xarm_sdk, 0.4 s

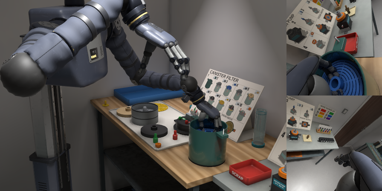R 448 -278 1361, 0 0 -100, 100 0 0, 96, tips 15 -12 123, 21 106 124, 4 106 125, -13 107 122, -28 104 102. L 517 246 978, -3 4 -100, -99 12 4, 27, tips 15 -24 124, 24 -65 125, 6 -67 125, -10 -43 56, -22 -41 51. Base. Camera 667 -1116 1578, -29 91 -31, 95 31 -1
right.set_servo_cartesian([448.0, -278.1, 1361.5, 180.0, 0.0, 90.0])
right.set_gripper_position(850)
right.move_thumb(14.9, -12.0, 123.1)
right.move_index(21.1, 105.6, 124.2)
right.move_middle(3.9, 106.3, 125.3)
right.move_ring(-12.5, 106.7, 121.6)
right.move_little(-28.1, 104.4, 102.2)
left.set_servo_cartesian([517.2, 246.4, 978.3, 177.7, 2.2, -96.7])
left.set_gripper_position(236)
left.move_thumb(15.3, -24.1, 124.2)
left.move_index(23.7, -65.0, 125.2)
left.move_middle(6.4, -66.6, 125.3)
left.move_ring(-10.3, -42.7, 56.2)
left.move_little(-21.8, -41.4, 51.2)
base.move(0.0, 0.0, 0.0)

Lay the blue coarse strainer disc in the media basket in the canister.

right.set_servo_cartesian([447.9, -278.2, 1361.5, 180.0, 0.0, 90.0])
left.set_servo_cartesian([516.6, 246.5, 920.1, 177.9, 2.2, -96.6])
left.set_gripper_position(104)
left.move_thumb(16.8, -39.2, 120.9)
left.move_index(22.6, -56.7, 123.0)
left.move_middle(6.2, -60.1, 123.0)
left.move_ring(-10.5, -43.0, 56.0)
left.move_little(-21.4, -41.1, 51.5)
